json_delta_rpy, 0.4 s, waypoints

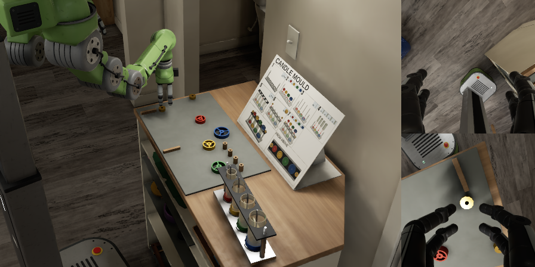R 518 122 65, 0 0 -100, 50 87 0, 36, tips 19 -26 147, 18 26 146, -18 26 146, -18 -26 146. L 363 480 249, 0 0 -100, 61 -79 0, 126, tips 18 74 147, 18 -74 147, -18 -74 147, -18 74 147. Base. Camera -302 -1359 1200, 44 66 -61, 83 -55 0

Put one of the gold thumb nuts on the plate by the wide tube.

{"right": {"position": {"x": 0.5, "y": -3.4, "z": -40.1}, "rotation": {"roll": 0.3, "pitch": -0.3, "yaw": 0.1}, "thumb": {"thumb_x": 0.0, "thumb_y": -0.1, "thumb_z": 0.1}, "index": {"index_x": 0.0, "index_y": 0.3, "index_z": 0.1}, "middle": {"middle_x": 0.0, "middle_y": 0.3, "middle_z": 0.1}, "ring": {"ring_x": 0.0, "ring_y": -0.6, "ring_z": 0.1}}, "left": {"position": {"x": 0.0, "y": -0.1, "z": 0.1}}, "base": {"forward": 0.0, "left": -0.1, "turn_left": 0.0}}
